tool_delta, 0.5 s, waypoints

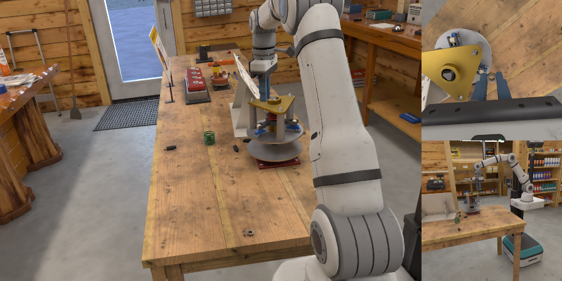R 136 364 1000, 0 100 -1, -47 -1 -88, 16. Base. Camera 638, -4 45 89, 100 9 0

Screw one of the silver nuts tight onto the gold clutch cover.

R519468516501500491484
